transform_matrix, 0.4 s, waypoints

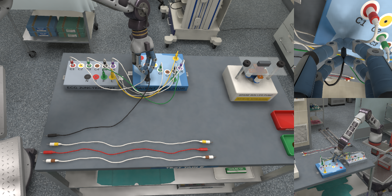R 957 -32 86, 6 -38 -92, 98 20 -2, 0, tips 18 -4 147, 18 6 147, -18 9 147, -18 -7 147. Base. Camera 705 -570 767, 25 49 -84, 93 -35 8
matrix: -0.194 0.979 0.063 0.957 0.903 0.203 -0.379 -0.032 -0.384 -0.017 -0.923 0.086; gripper: 0.000; thumb: 0.018 -0.004 0.147; index: 0.018 0.006 0.147; middle: -0.018 0.009 0.147; ring: -0.018 -0.007 0.147
base: 0.000 0.000 0.000

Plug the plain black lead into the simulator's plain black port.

matrix: -0.194 0.979 0.064 0.957 0.903 0.204 -0.379 -0.032 -0.384 -0.016 -0.923 0.076; thumb: 0.018 0.006 0.142; index: 0.018 -0.010 0.139; middle: -0.018 -0.005 0.140; ring: -0.018 0.007 0.140
